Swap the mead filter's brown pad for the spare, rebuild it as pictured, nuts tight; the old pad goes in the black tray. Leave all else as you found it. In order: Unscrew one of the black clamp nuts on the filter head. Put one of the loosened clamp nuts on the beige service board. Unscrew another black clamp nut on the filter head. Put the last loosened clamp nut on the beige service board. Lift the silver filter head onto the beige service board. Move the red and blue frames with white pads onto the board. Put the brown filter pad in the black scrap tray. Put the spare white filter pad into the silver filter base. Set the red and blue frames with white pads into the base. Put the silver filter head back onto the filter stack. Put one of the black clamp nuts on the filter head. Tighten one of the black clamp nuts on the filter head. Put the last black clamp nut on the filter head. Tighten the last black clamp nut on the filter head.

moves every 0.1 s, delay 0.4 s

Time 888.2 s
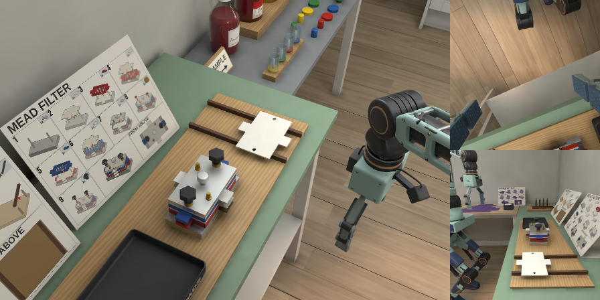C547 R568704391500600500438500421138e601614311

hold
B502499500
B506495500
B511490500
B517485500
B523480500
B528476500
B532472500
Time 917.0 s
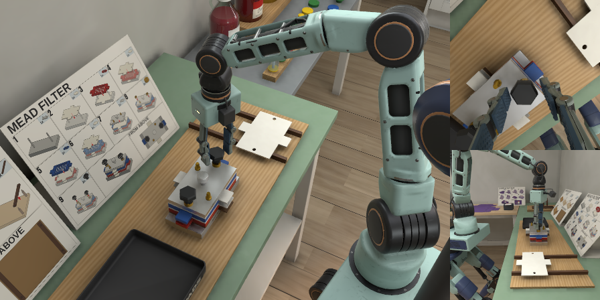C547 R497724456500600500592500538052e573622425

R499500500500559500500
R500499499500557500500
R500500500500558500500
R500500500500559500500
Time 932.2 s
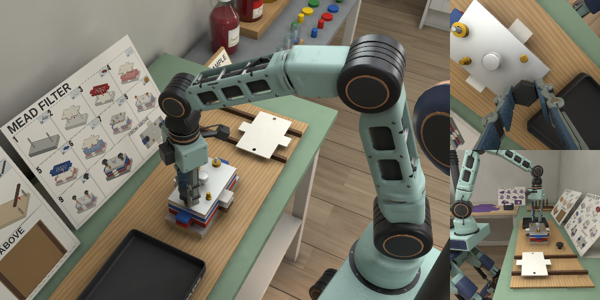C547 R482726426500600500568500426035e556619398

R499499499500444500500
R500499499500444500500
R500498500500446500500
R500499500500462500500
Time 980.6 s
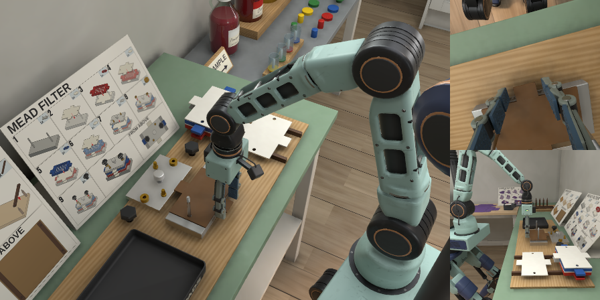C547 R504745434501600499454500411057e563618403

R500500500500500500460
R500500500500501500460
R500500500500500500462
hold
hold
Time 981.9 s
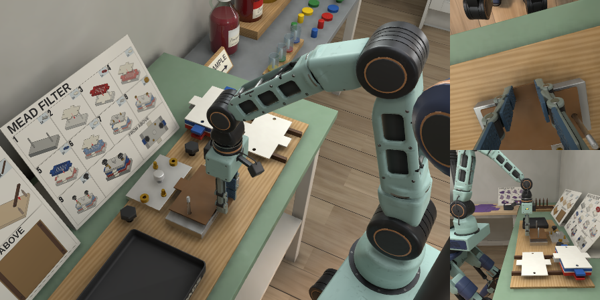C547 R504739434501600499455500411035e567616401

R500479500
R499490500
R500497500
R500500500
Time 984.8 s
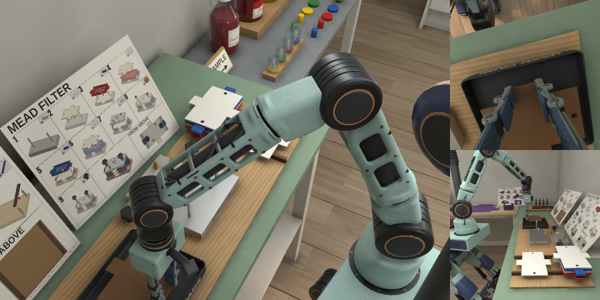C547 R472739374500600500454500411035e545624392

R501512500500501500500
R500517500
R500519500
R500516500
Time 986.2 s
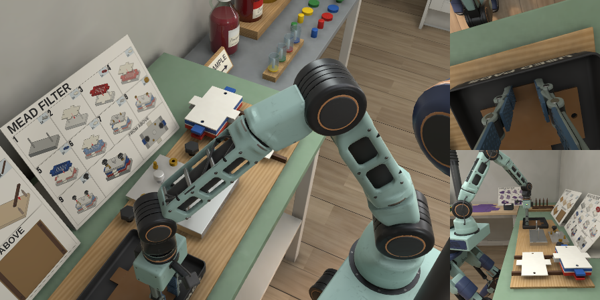C547 R472749374500600500454500411035e540626392

hold
R500492500
R500482500
R500468500
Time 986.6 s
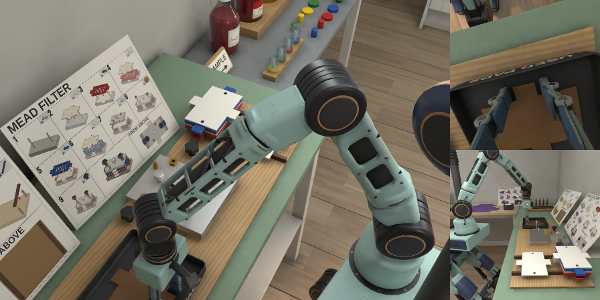C547 R472749374500600501454501411050e540626392

R501457502
R505453508
R510457516500500499497
R517470528500500499497
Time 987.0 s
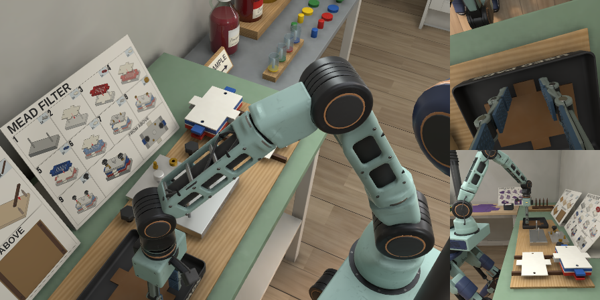C547 R472741374500600501454500411050e544624392

R523483538
R527493543
R527498544
R527500544
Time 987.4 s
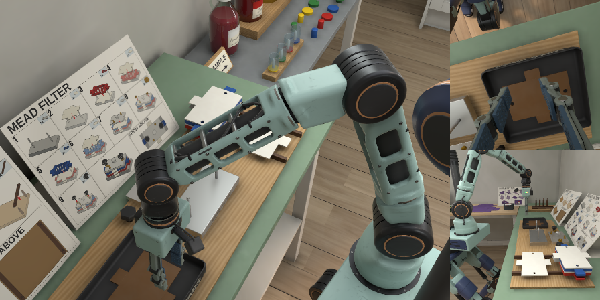C547 R476723381500600501454501411047e557619393

R528500545
R529500546
R527500544
R527501544
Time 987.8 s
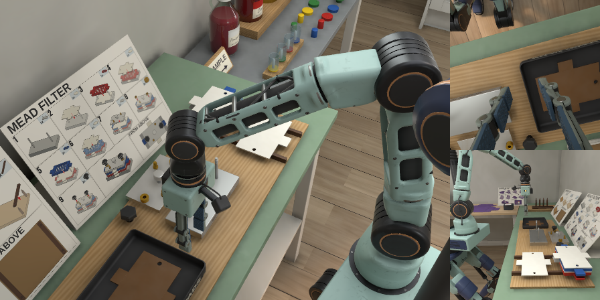C547 R488721400500600500454500411047e568615394

R527500544
R528500544
R528500545
R527500545
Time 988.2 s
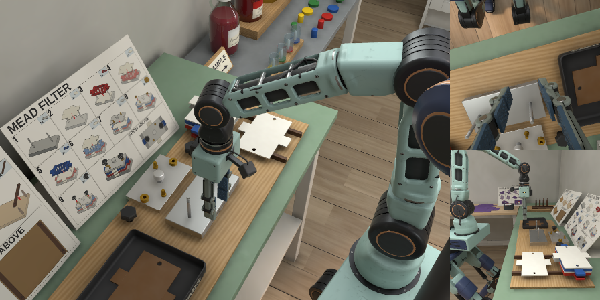C547 R501721421500600500454500411047e576614394

R527500545501500500500
R528500544
R528500544
R527500544
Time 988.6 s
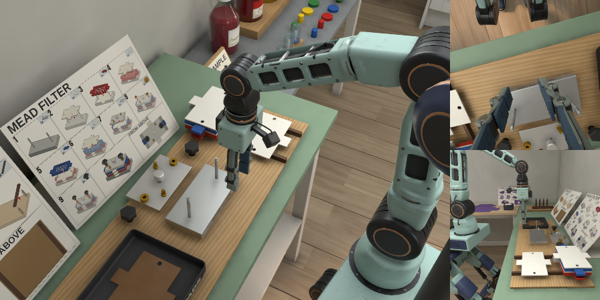C547 R513721440500600500454500411047e579614395

R527500545
R527500544
R528501545
R527504544
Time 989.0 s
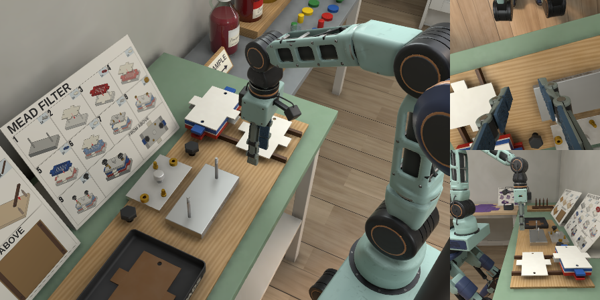C547 R525721460500600500454500411047e578614399

R526509542
R520521533
R514531523
R507529511
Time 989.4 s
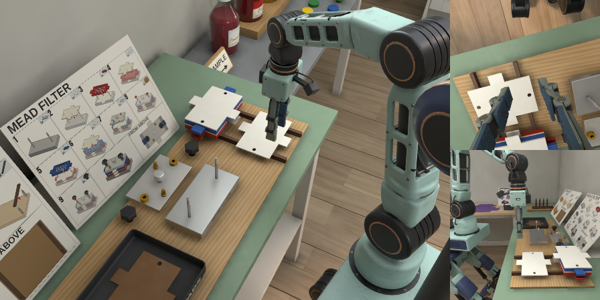C547 R538722480500600500454500411047e574616408

R502520503
R500510500
hold
hold
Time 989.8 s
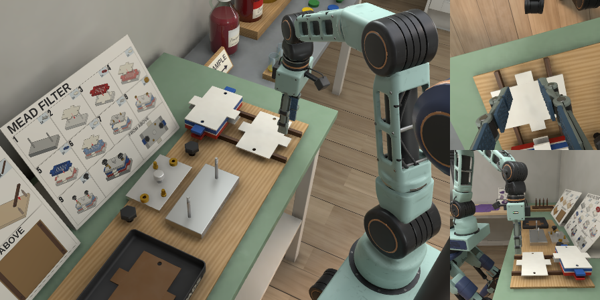C547 R544733491500600500454500411047e570620418

hold
hold
R500506498499499500500
R500513496
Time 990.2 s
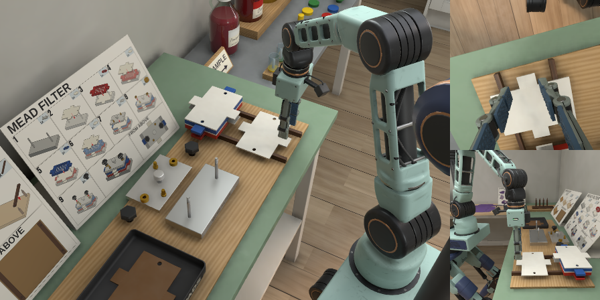C547 R545735491500600500454500411047e570620419

R500522497
R500526499
R500522500
R500514500500500500500
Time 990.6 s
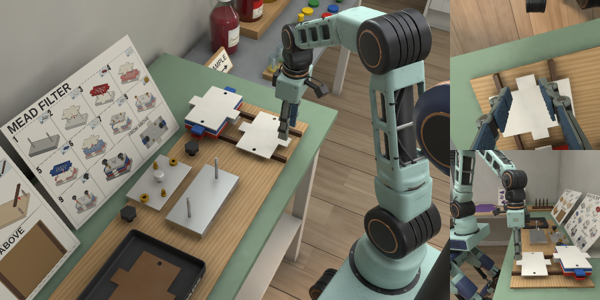C547 R545738490500600499454500411047e569621420

R501506500
hold
hold
R500500500500500500460
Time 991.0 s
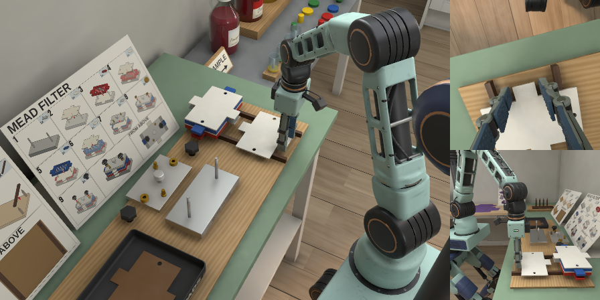C547 R545747489500600499454499411047e566623424

R500500500500500500460
R500500500500500500460
R500500500500500500465
hold
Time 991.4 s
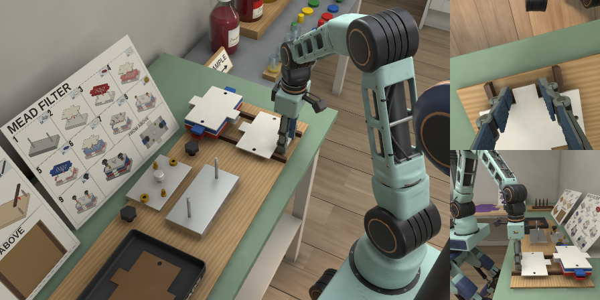C547 R545748489500600499454500411045e566623424

hold
hold
hold
R500492500
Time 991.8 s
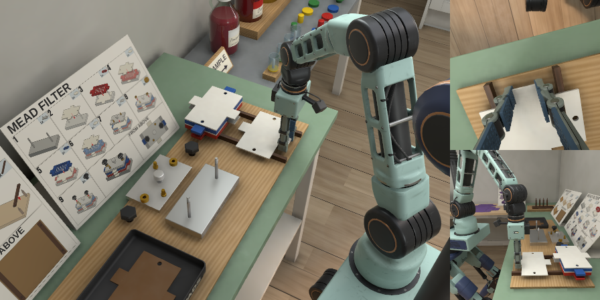C547 R545748489500600499454500411034e566623424

R500483500
R500470500
R499460498
R495453493
R491456488
R484462478
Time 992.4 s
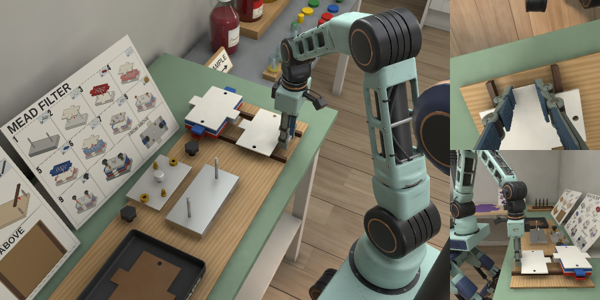C547 R545743489500600499454500411034e569621421

R478472469
R474484464500500499500
R475494466
R481498474
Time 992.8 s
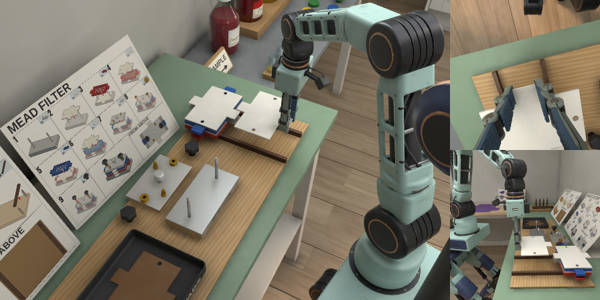C547 R542723486500600500454500411034e574617410

R488500483
R494501492
R498501498
hold
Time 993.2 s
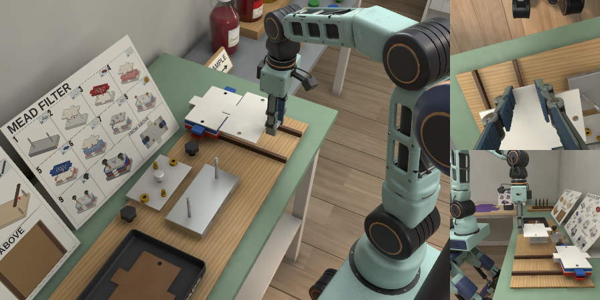C547 R531717471501600501454501411034e577615402

hold
R495500494
R489500485
R480500472
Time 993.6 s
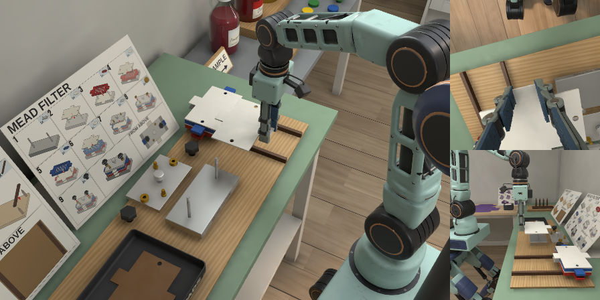C547 R529717468501600500454500411034e577615402

R472500462
R469499457
R468499456
R469500458
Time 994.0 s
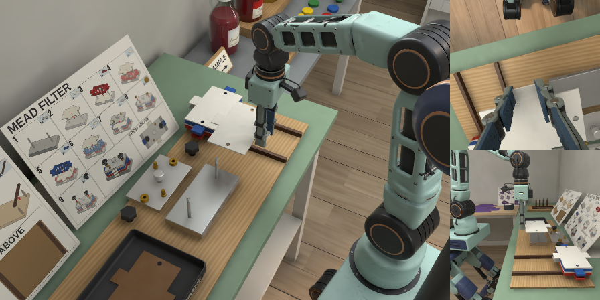C547 R524717461501600500454500411034e577614399

R471502461
R480510472
R488517483
R495519494
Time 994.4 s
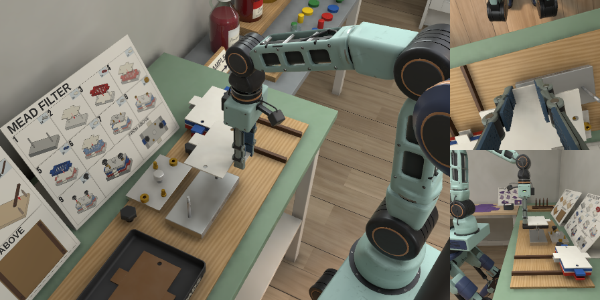C547 R510717442501600501454501411034e577614396

R499517499
R500510500
hold
hold
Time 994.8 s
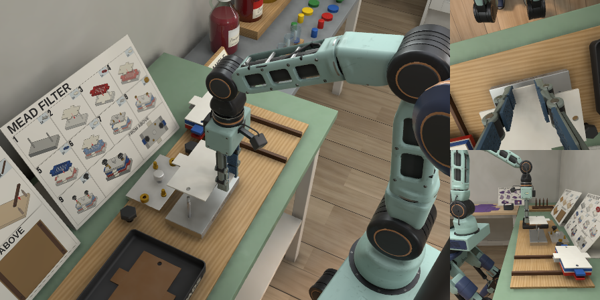C547 R504723433501600500454501411034e573615397

hold
R500504501
R500508501
R500511501
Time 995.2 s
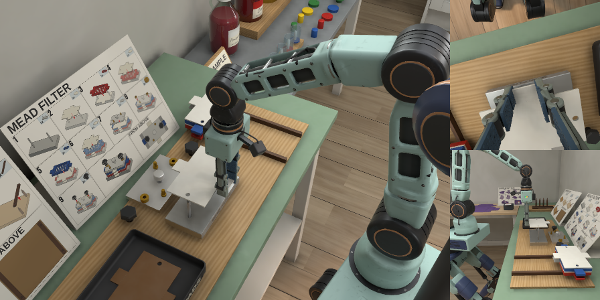C547 R504726433501600500454500411034e573615397

R500511500
R500511500
R500509500
R501505500
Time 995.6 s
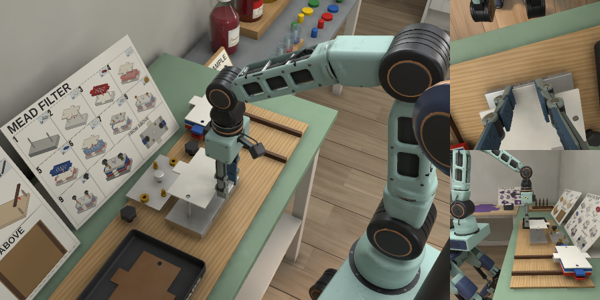C547 R504729434501600500454500411034e571615398

hold
hold
hold
R499507500
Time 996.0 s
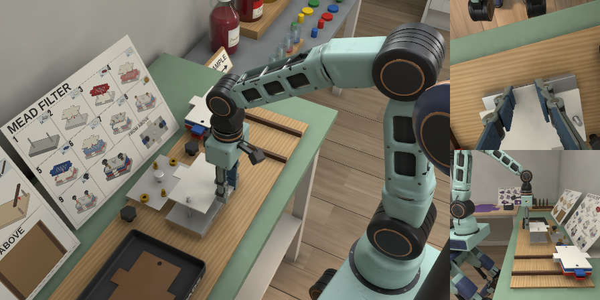C547 R504732434501600500454500411034e570616399

R499515500
R500523500
R500527500
R500523500
R500514500500501501500
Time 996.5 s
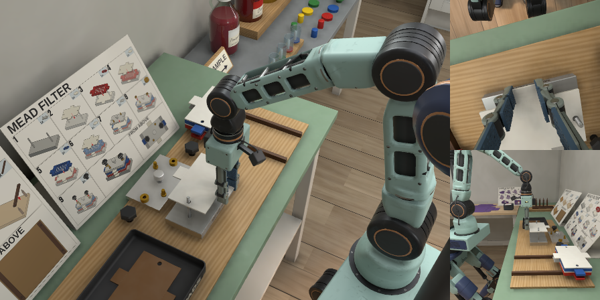C547 R504735434501600500454500411034e568616400

R501506500
hold
hold
hold
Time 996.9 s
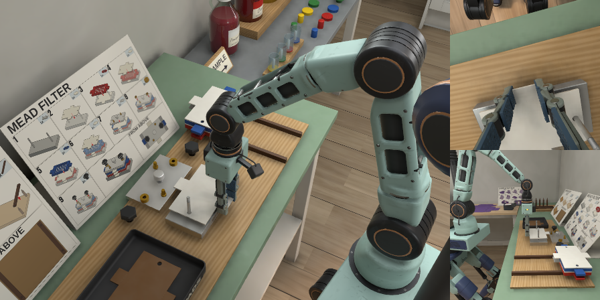C547 R504745434501600500454500411034e563618403

hold
R500500500500500500515
hold
hold
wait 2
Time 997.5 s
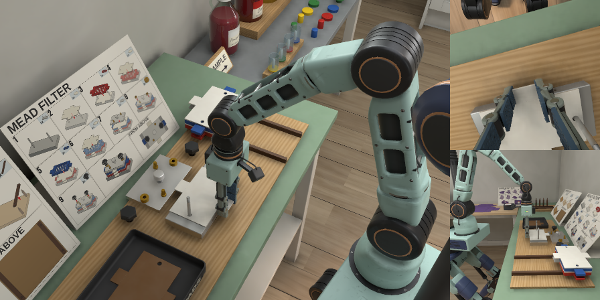C547 R504746434500600500454500411034e563618404

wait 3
R500492500
R500482500
R500468501
R500459503500499500500
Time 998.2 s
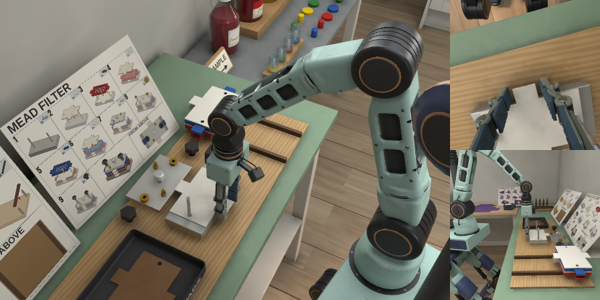C547 R504746434500600500454500411050e563618404

R499459510500494500500
R499464521500489499540
R498477535500482499540
R497491546500477499540
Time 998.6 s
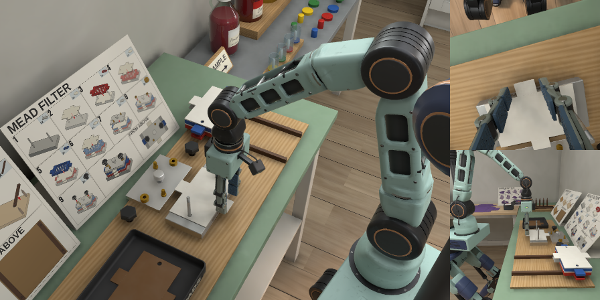C547 R504735434500600500454500411050e570616399

R497498552500475500540
R497500552500474500540
R497500553501473500527
R497501553501473500500
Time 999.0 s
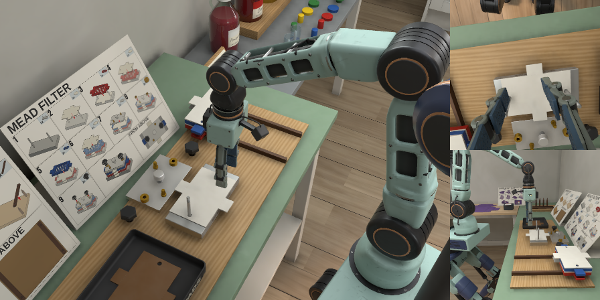C547 R503722445500600500474500403068e569616403

R498501551501474500500
R498500551501475500500
R497500552501474501500
R497500553501474501500
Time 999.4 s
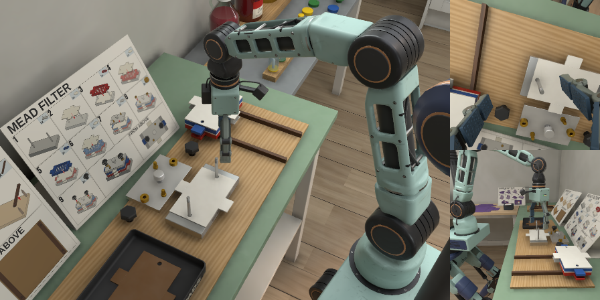C547 R502722469501600500514499401116e561621415

R497500551501475500500
R497501552501474500500
R497505551501474501500
R497509546501477501500
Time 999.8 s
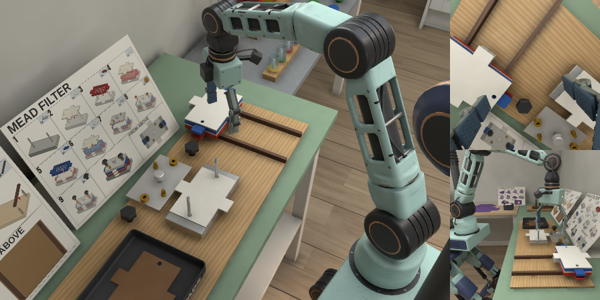C547 R501722492501600499552499414116e556629430

R498520535501482500500
R499531524501488500500
R499529512501494501500
R499520503
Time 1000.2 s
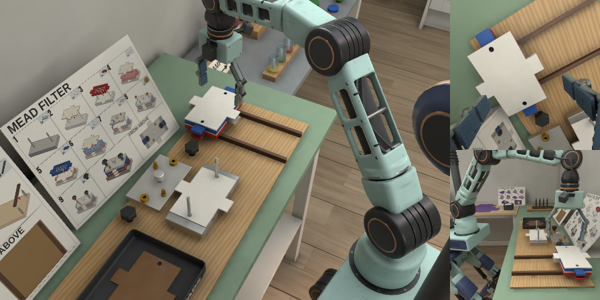C547 R500723514501600500580499440116e552644447

R499510500
hold
hold
hold
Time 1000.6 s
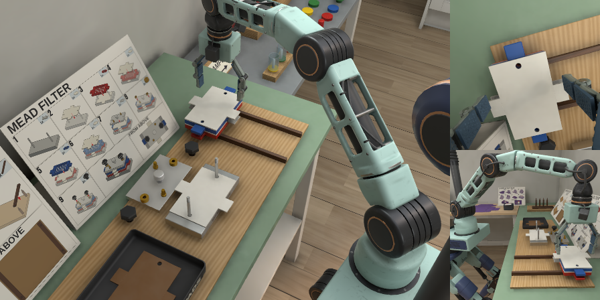C547 R499734523500600500589499454116e550651453

R500506499
R500512499e496501498
R501519500500500499500e495504500
R501523501
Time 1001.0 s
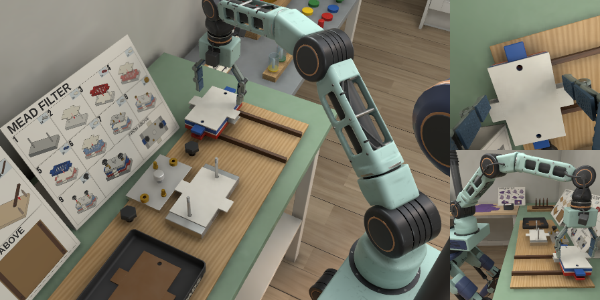C547 R499736523500600500589500454116e550651453

R500520501
R500513500
hold
hold
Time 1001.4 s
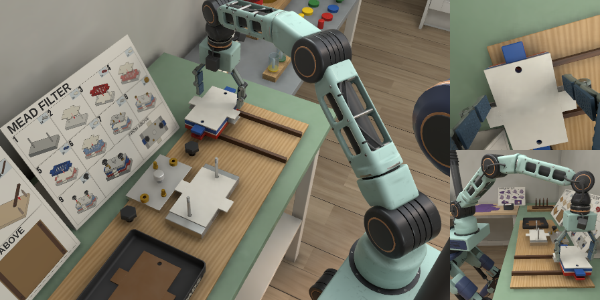C547 R499742523501600500589499454116e549653453

R500500500
R500500500500500500460
R500500500500500500460
R500500500500500500460
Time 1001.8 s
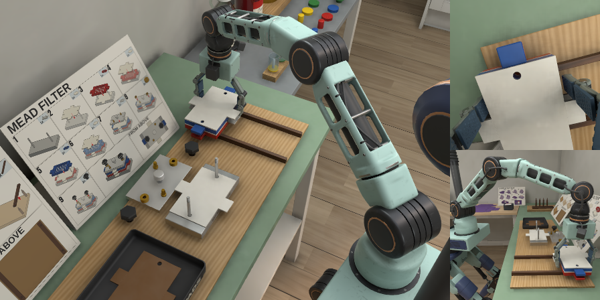C547 R499747523501600500589499454116e548654454

R500500500500500500460
R500500500500500500490
R500501500500500500490
R500501500500500500490
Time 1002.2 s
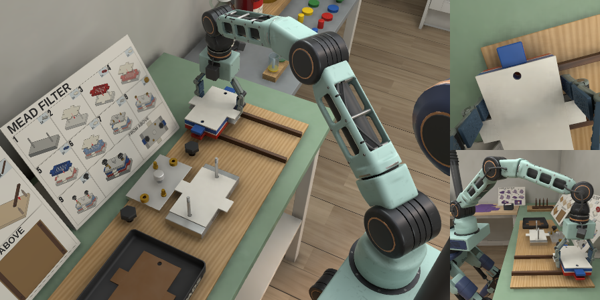C547 R499747523501600500589499454102e548654454

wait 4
R500493500
R500483500
R500467500
R500455498
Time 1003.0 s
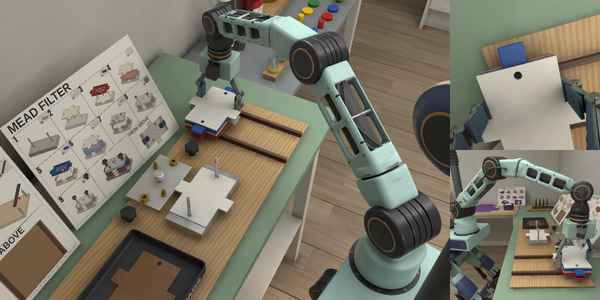C547 R499747523501600500589499454099e548654454

R499449491
R498453482
R497462470
R497473459
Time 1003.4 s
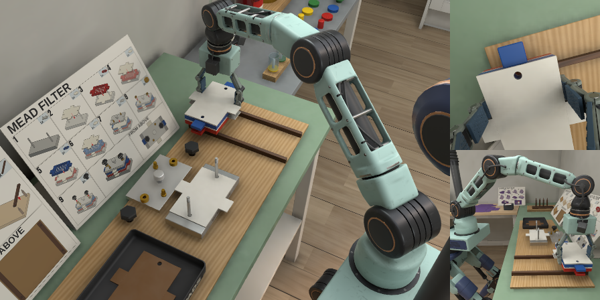C547 R499737523501600501589499454099e549650452

R497484454
R497493455
R498498466
R498499478
